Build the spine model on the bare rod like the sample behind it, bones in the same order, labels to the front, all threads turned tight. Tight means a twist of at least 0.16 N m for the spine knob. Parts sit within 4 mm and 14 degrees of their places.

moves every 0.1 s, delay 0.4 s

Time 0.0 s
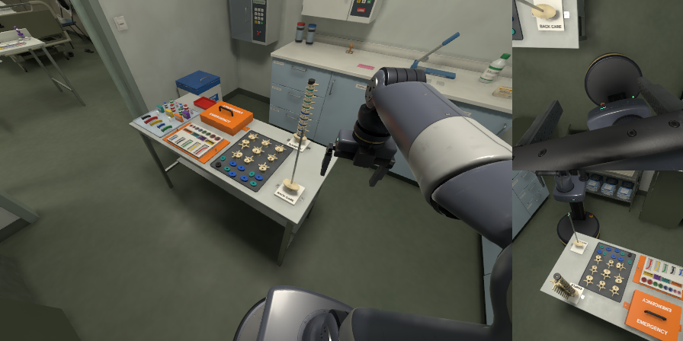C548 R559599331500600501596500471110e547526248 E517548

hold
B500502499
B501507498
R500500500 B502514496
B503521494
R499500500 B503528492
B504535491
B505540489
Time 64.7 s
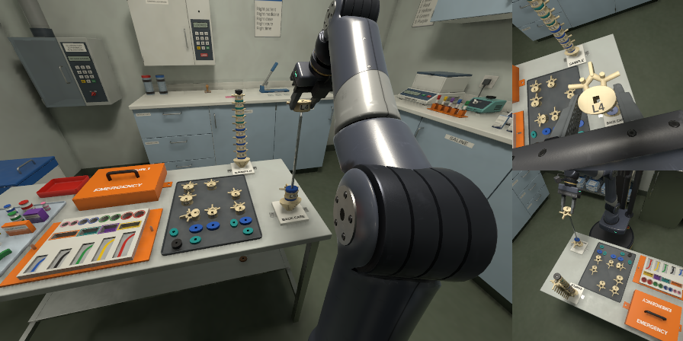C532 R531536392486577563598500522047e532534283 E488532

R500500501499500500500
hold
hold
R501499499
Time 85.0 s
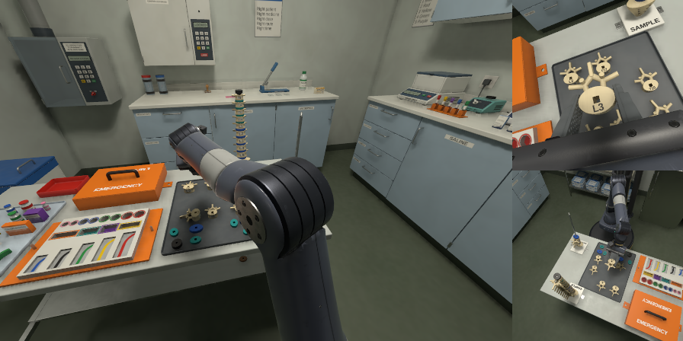C532 R454591399489577563598500517045e511539292 E488532

R541460493
R540461494500499500500
R541461494
R540462494
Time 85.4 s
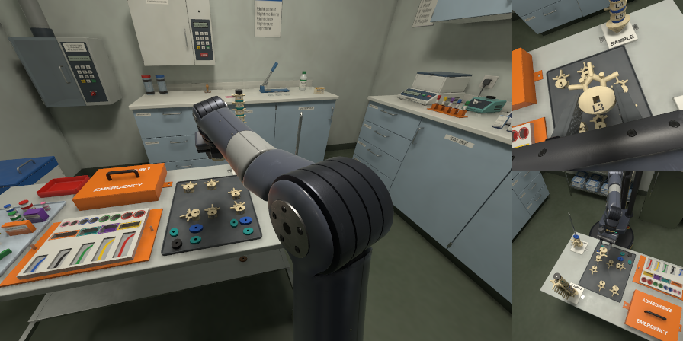C532 R469577397488577563598500518045e518536287 E488532

R540462494500500499500
R540462494500499499500
R540462494500499500500
R543467495
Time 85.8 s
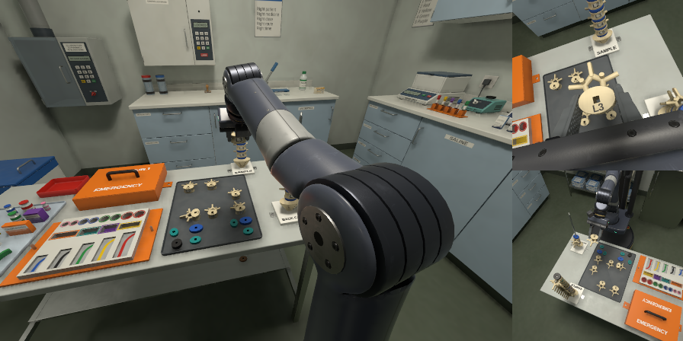C532 R486560395487577563598501520045e524534281 E488532

R547473496500499500500
R550483498
R548493500
R535500501
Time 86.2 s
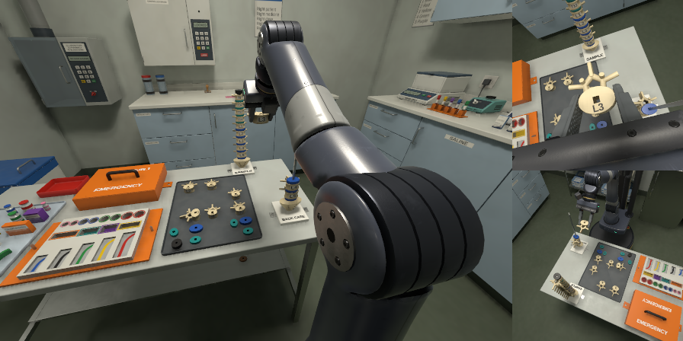C532 R504543393487577563598500521045e527534280 E488532

R522502501
R510502500
hold
hold
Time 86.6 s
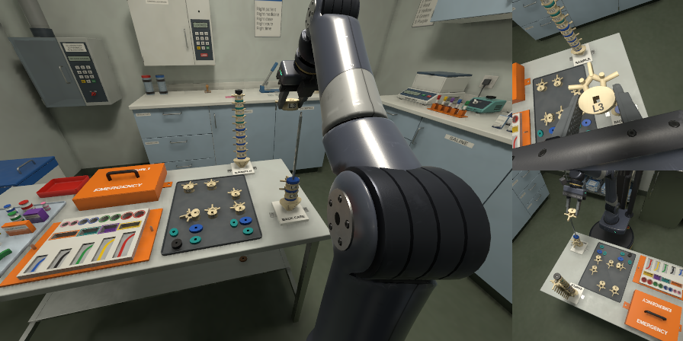C532 R526535392486577563598500522045e531534283 E488532

hold
R501501500
R501503499
R501505499
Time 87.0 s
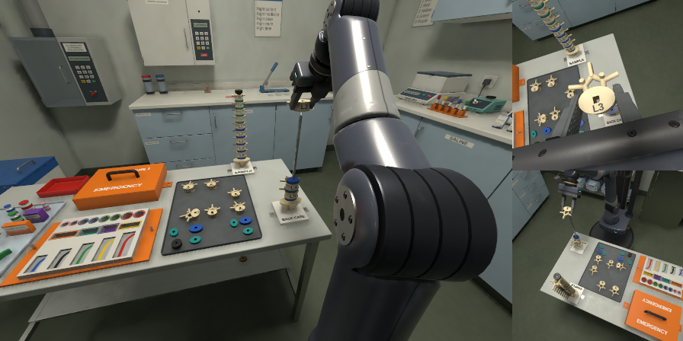C532 R530536392486577563598500522045e532534283 E488532

R501505499
R500505500
R500506500
R500505499
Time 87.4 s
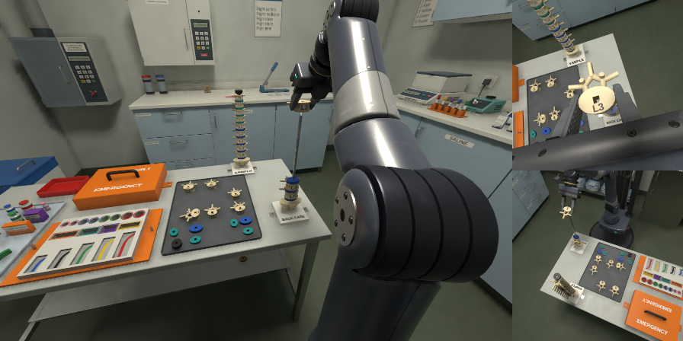C532 R530537392486577563598500522045e532534282 E488532

hold
hold
hold
R501505500
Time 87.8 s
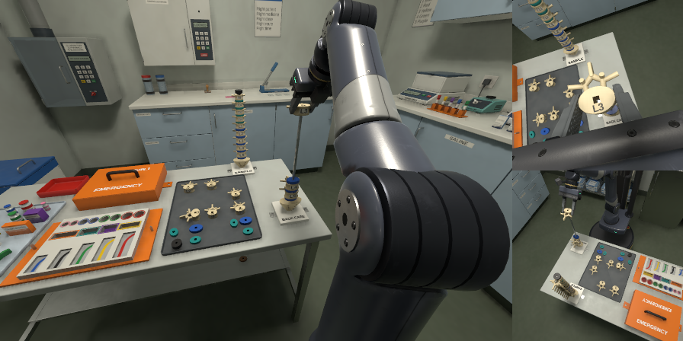C532 R530539392486577563598500522045e532534281 E488532

R501513500
R500525500
R500535500
R500543500
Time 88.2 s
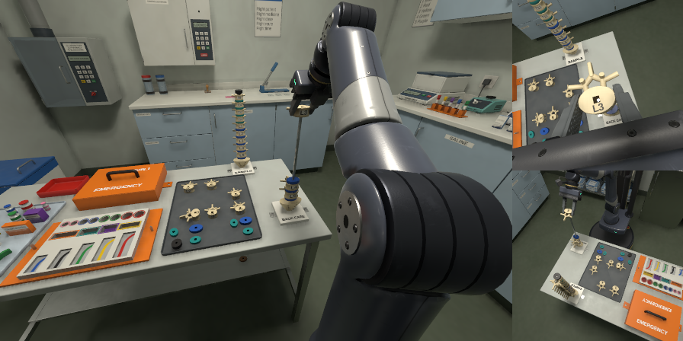C532 R531541392486577563598500522045e531534280 E488532

R500549499
R500551499
R500551500
R501551500
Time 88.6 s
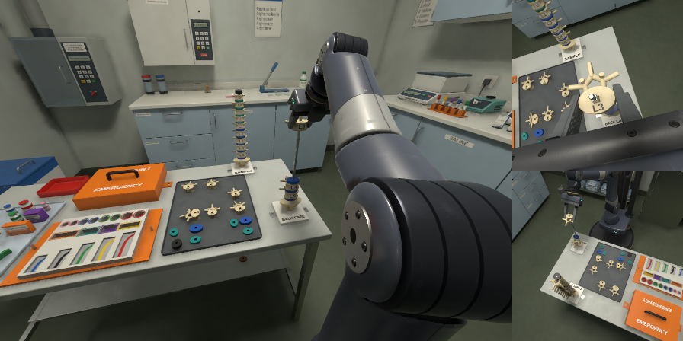C532 R531555392486577563598500522045e531533274 E488532

R501550500
R500544500
R500537500
R500525500
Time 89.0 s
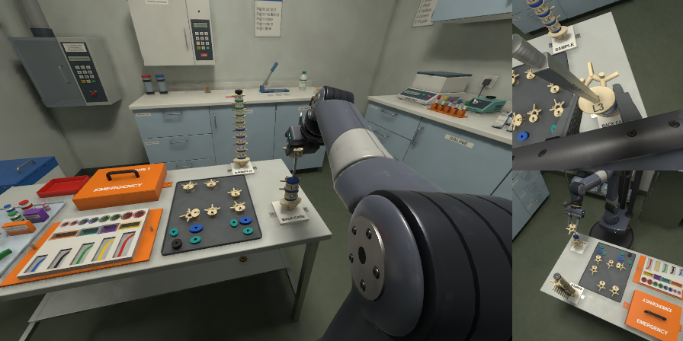C532 R530575392486577563598500522045e531533271 E488532

R501514500500500500510
R500505500500500500509
hold
hold
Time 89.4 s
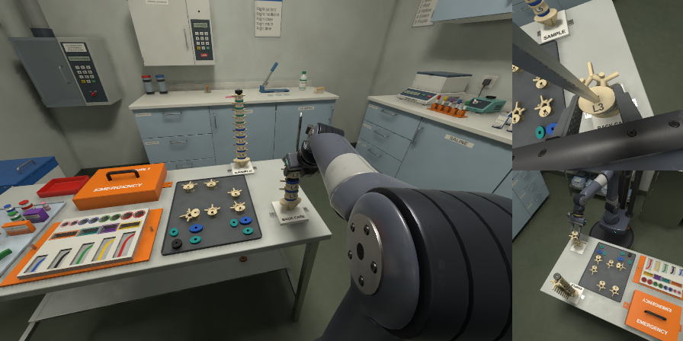C532 R531593392486577563598500521045e531533272 E488532

hold
hold
R502499493
R503499486
R502498476
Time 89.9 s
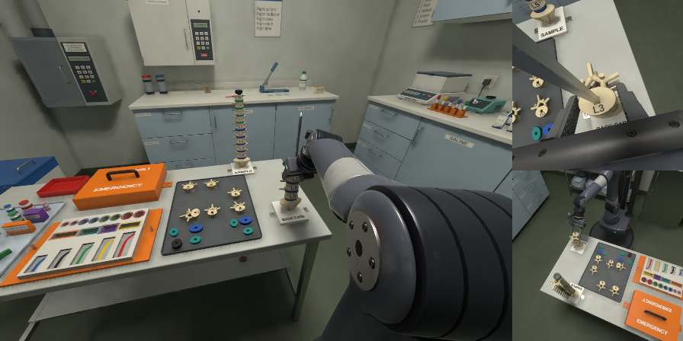C532 R530596392486577563598500521054e531533272 E488532

R498501471
R485506475
R470512483
R459516489
R454518490
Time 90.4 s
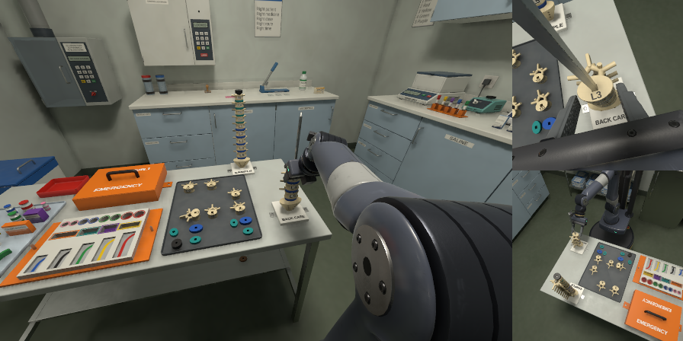C532 R531595386486577563598500521054e530533267 E488532

R453518491500501500500
R452518491
R452518492
R452518493
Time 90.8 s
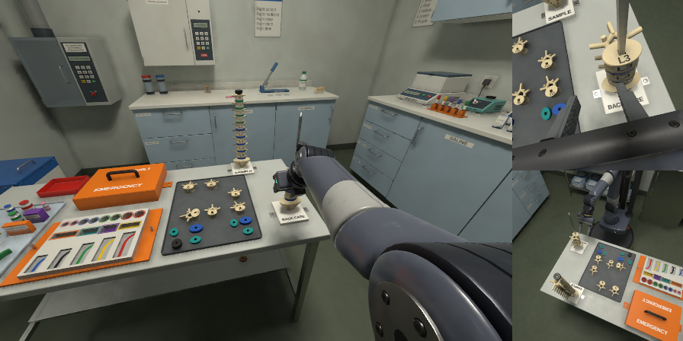C532 R520600378487577563598500521054e530533259 E488532

R451517493
R451517494
R451517495500501501500
R451517494
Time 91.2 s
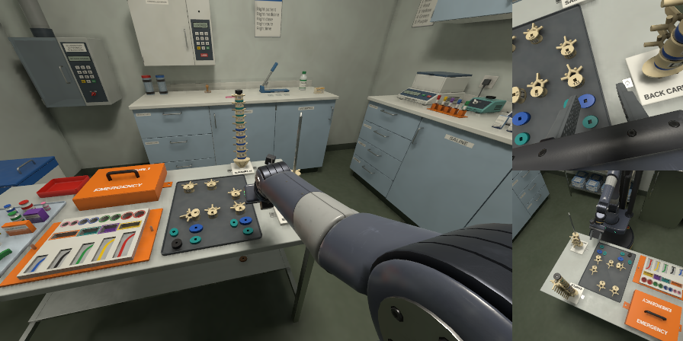C532 R499608374487577563598499521054e531533262 E488532

R451516494
R451517494500500500500
R454516495
R459514495
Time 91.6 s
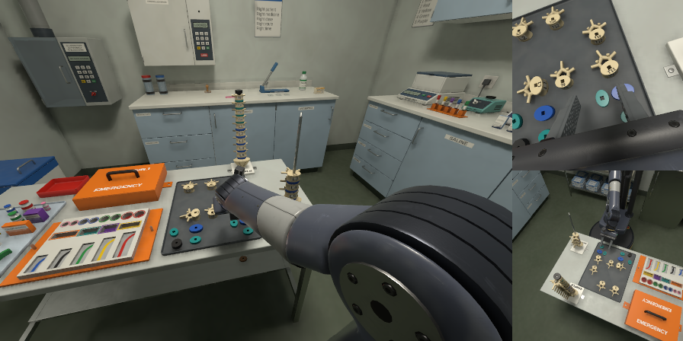C532 R477616371487577563598500521054e526533271 E488532

R469510496
R481506497
R492502499
R499500500
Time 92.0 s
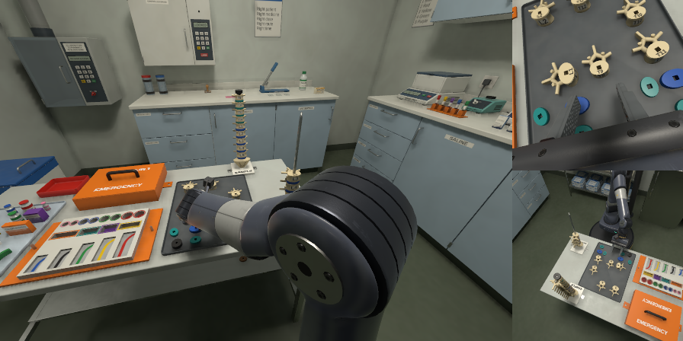C532 R454624368488577563598499520054e512536282 E488532

hold
hold
hold
hold
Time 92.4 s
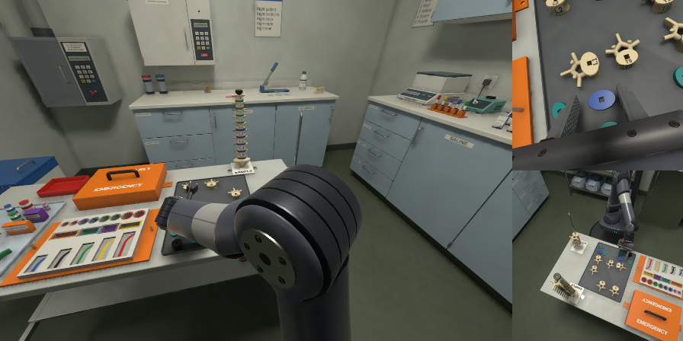C532 R446626367487577563598500521054e509537283 E488532

R502499500
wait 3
R501504501
R501508502
R501513503
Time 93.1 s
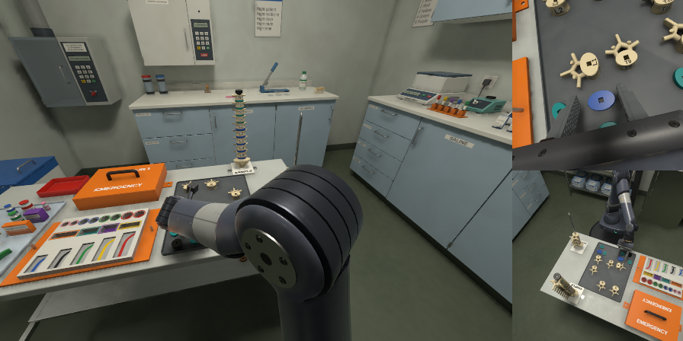C532 R446626367487577563598500521054e509537283 E488532

R501514503501500500500
R501512502
R501507501
hold
hold
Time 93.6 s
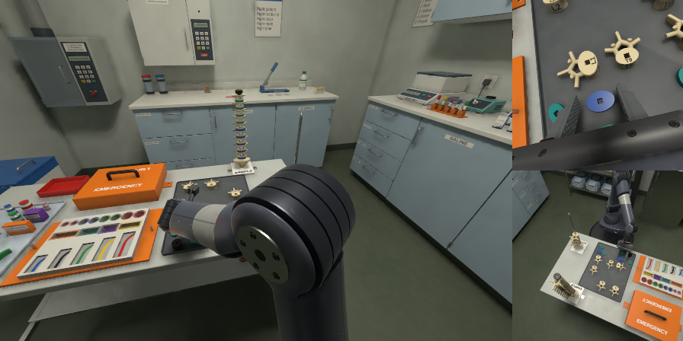C532 R446629368487577563598500521054e508538285 E488532

R501500499500500500484
hold
hold
R500499500
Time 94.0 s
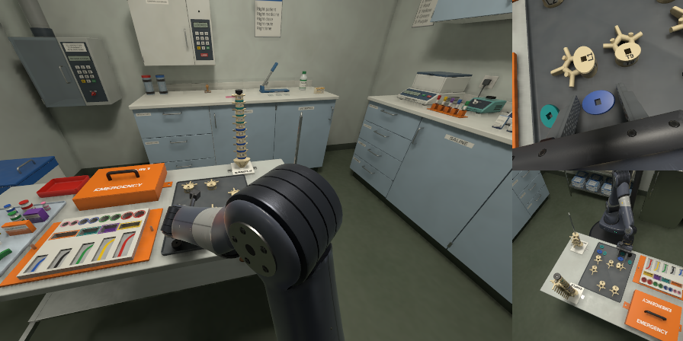C532 R447633369487577563598500521054e506538286 E488532

R500498500
R501492500
R501483501500500501490
R504468502
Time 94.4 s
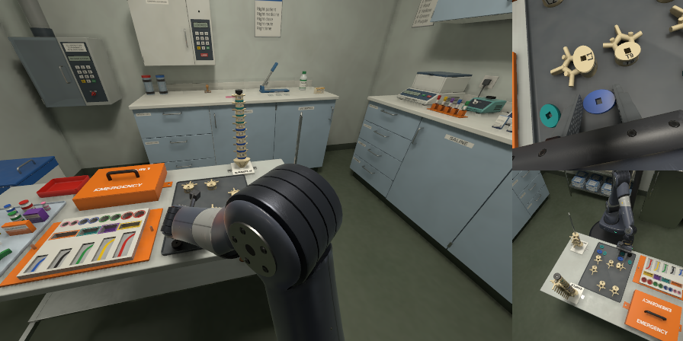C532 R447633368487577563598499521044e506538286 E488532

R508456502
R515449504
R522450506
R530453508499500500500
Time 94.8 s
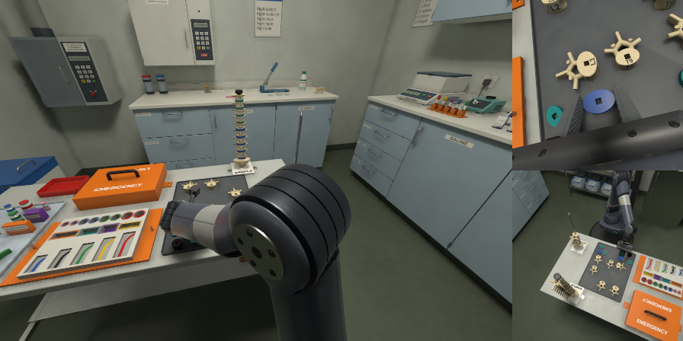C532 R447628369487576563598500521044e508538285 E488532

R534455508
R535457509
R536457509
R536457509
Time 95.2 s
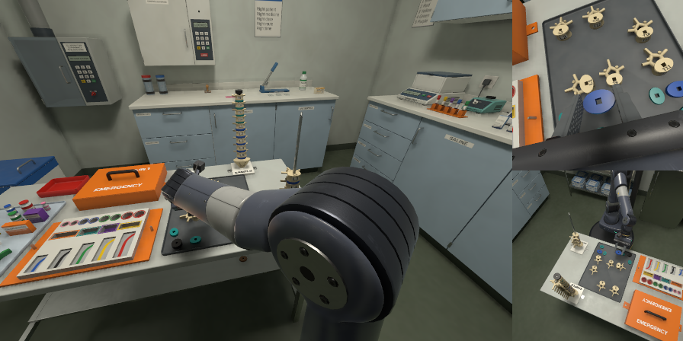C532 R454607371486576563598500521044e517535278 E488532

R536458509
R536458509500499500500
R536457509
R535457509
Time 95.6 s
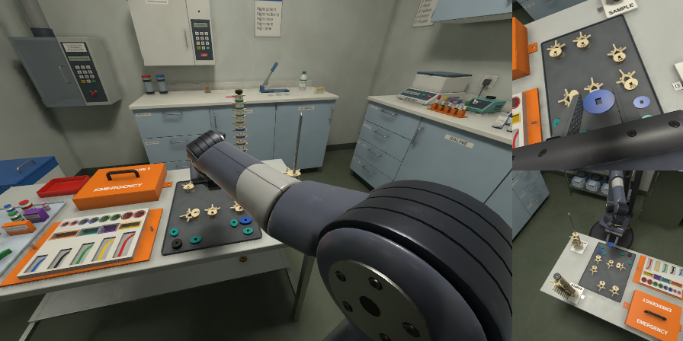C532 R469588375487577563598500521044e526533271 E488532

R535458509
R536458509
R536458509
R535458509
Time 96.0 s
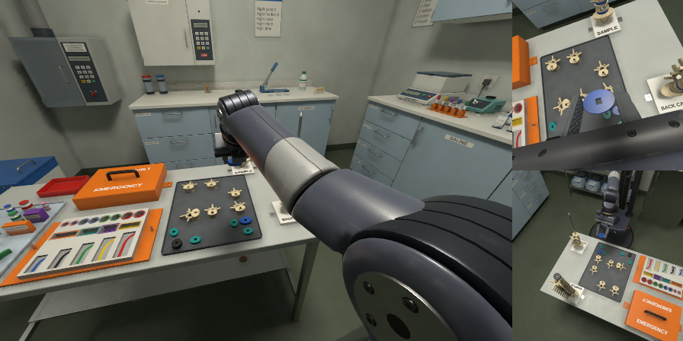C532 R486568380486577563598500521044e529533267 E488532

R536459510
R539462511
R543468512
R546480512
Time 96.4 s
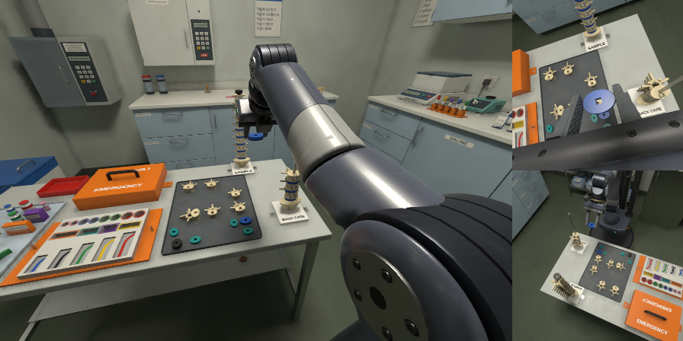C532 R500551383486577563598500521044e529533268 E488532

R546491512
R535499510501499500500
R522502506
R510502503
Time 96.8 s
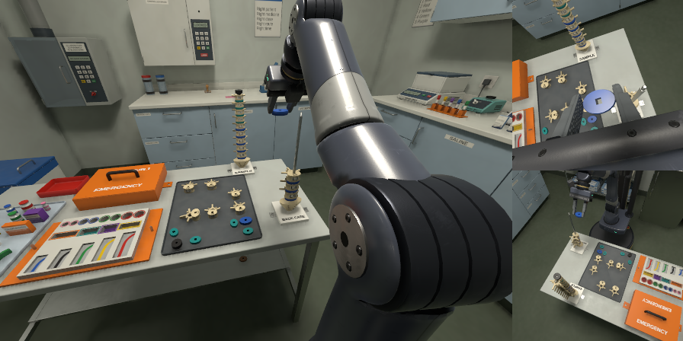C532 R517536388486577563598500521044e529533277 E488532

hold
hold
hold
hold
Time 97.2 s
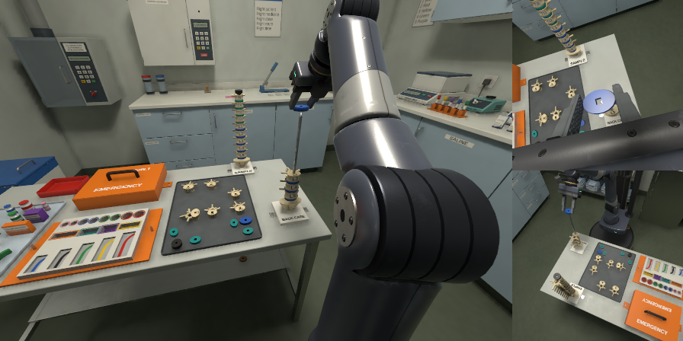C532 R530536392486576563598500522044e532534282 E488532

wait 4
R500501499
R500503499
R500505499
R500505499
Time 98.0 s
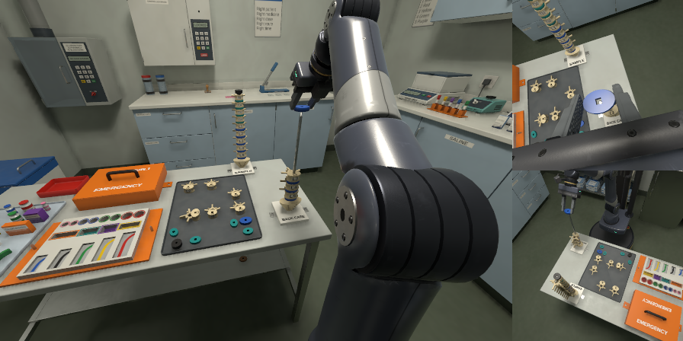C532 R530536392486576563598500522044e532534283 E488532

R500505499
R500505499
R500504500
hold
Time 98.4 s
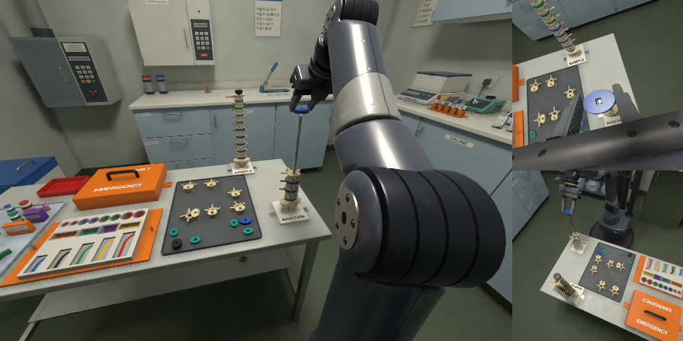C532 R530538392486576563598500522044e532534281 E488532

hold
R501499499
hold
hold
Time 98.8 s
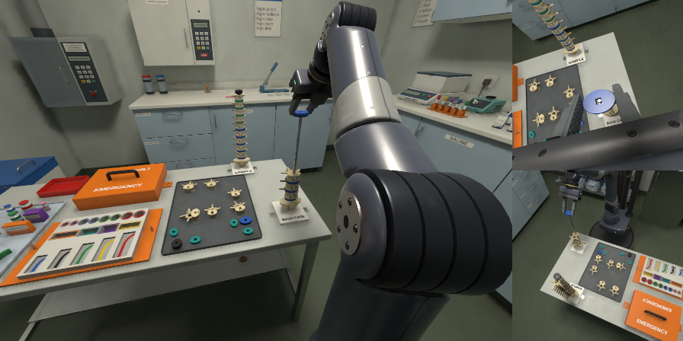C532 R530540392486576563598500522044e531534280 E488532

R500506500
R500515500
R500529500
R500540500
R500549499
R500553499
R500554500
